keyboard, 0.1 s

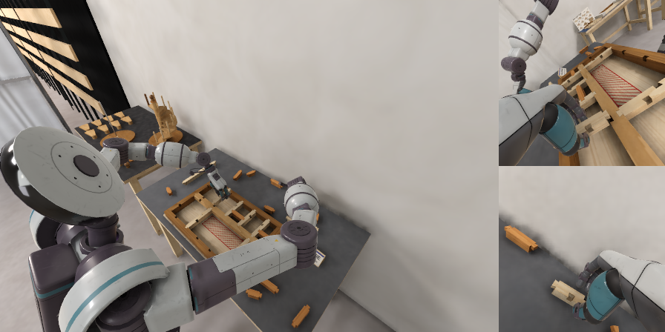R 249 1018 913, 0 100 0, 63 0 78, 33, tips 21 31 154, 34 85 155, 9 85 155. L -230 980 941, 5 100 4, -73 1 68, 19, tips 21 -39 153, 33 -78 155, 9 -79 154. Base. Camera 1848, -4 63 78, 100 6 0

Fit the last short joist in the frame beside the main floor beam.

R> f5 L> f2 s1 x15
